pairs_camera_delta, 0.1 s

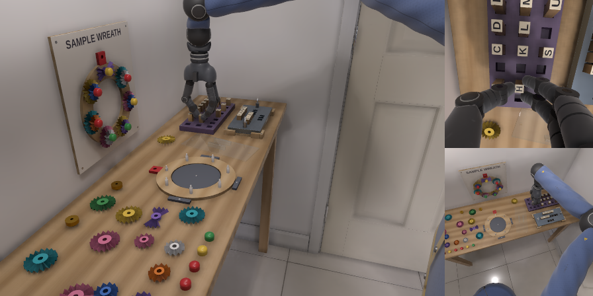R -74 -124 1203, 0 90 44, 96 13 -26, 9, tips 0 -18 177, 15 15 179, -15 14 179. Base. Camera 478, 0 -89 -45

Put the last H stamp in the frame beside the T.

position x=+0 y=-2 z=-1 rotation rx=+0.0 ry=+0.0 rz=+0.0 grip=-9 thumb thumb_x=+0 thumb_y=+8 thumb_z=-3 index index_x=+0 index_y=-3 index_z=-2 middle middle_x=+0 middle_y=-4 middle_z=-2 | base forward=+0 left=+0 turn_left=+0.0
